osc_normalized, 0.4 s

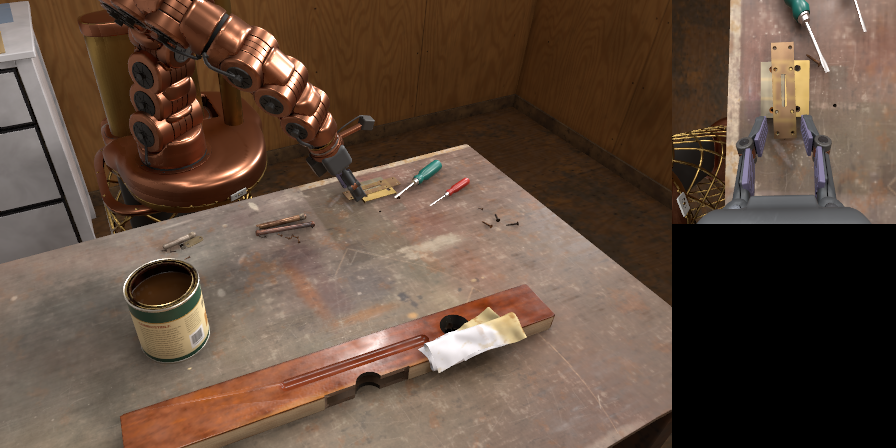R 414 303 26, -3 46 -89, 100 5 -1, 43. Camera 1262 -137 697, -70 33 -63, 43 91 1

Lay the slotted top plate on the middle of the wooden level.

[-0.001, 0.000, -0.022, 0.000, 0.000, 0.000, 0.93]
